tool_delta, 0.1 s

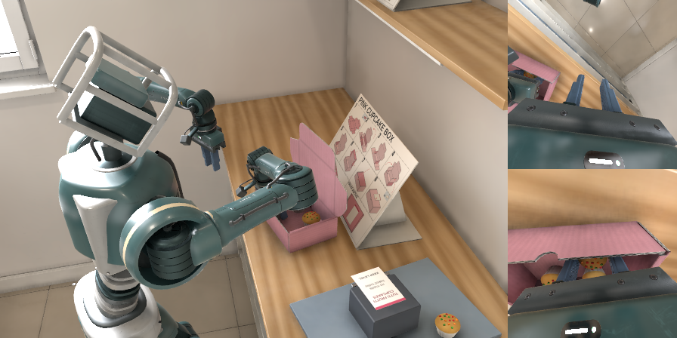R 8 960 1220, 20 97 13, -55 0 83, 48. L -183 828 1296, 4 100 3, -65 0 76, 30. Base. Camera 984, -4 55 83, 100 7 0

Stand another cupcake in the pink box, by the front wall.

R500500499500500501518 B500500500
